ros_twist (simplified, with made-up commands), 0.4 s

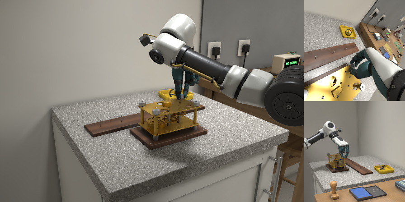R 505 -443 974, 1 1 -100, 12 -99 -1, 12, tips 16 34 124, 24 61 126, 6 60 125, -10 42 56, -22 42 51. Base. Camera 200 306 1227, 45 -83 -32, -88 -48 0

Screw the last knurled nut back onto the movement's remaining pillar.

twist: {linear: {x: 0.001, y: 0.000, z: 0.000}, angular: {x: 0.00, y: -0.01, z: -0.44}}
gripper: {position: 0.000}
thumb: {thumb_x: -0.001, thumb_y: -0.025, thumb_z: 0.009}
index: {index_x: 0.004, index_y: 0.021, index_z: 0.005}
middle: {middle_x: 0.000, middle_y: 0.017, middle_z: 0.006}
ring: {ring_x: 0.000, ring_y: 0.000, ring_z: 0.000}
little: {little_x: 0.000, little_y: 0.000, little_z: 0.000}
cmd_vel: {linear: {x: 0.000, y: 0.000}, angular: {z: 0.000}}
